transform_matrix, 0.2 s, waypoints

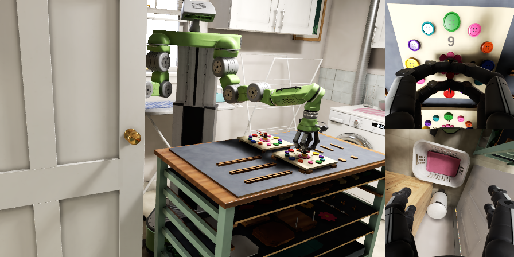R 477 -338 80, 0 0 -100, 49 87 0, 126, tips 18 -74 147, 18 74 147, -18 74 147, -18 -74 147. L 452 639 65, 0 0 -100, 71 -70 0, 0, tips 18 7 130, 18 -6 130, -18 -6 131, -18 7 131. Base. Camera 1899 460 522, -94 -22 -27, -24 97 6
right matrix: -0.871 0.492 0.003 0.477 0.492 0.871 -0.002 -0.338 -0.003 0.000 -1.000 0.080; gripper: 0.126; thumb: 0.018 -0.074 0.147; index: 0.018 0.074 0.147; middle: -0.018 0.074 0.147; ring: -0.018 -0.074 0.147
left matrix: 0.702 0.712 0.003 0.452 0.712 -0.702 0.005 0.639 0.006 -0.001 -1.000 0.065; gripper: 0.000; thumb: 0.018 0.007 0.130; index: 0.018 -0.006 0.130; middle: -0.018 -0.006 0.131; ring: -0.018 0.007 0.131
base: 0.000 0.000 0.000

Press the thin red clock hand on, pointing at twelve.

right matrix: -0.871 0.492 0.002 0.477 0.492 0.871 0.000 -0.338 -0.002 0.001 -1.000 0.080
left matrix: 0.702 0.712 0.003 0.451 0.712 -0.702 0.005 0.639 0.005 -0.002 -1.000 0.064; thumb: 0.018 -0.005 0.121; index: 0.018 0.013 0.117; middle: -0.018 0.013 0.116; ring: -0.018 -0.013 0.116
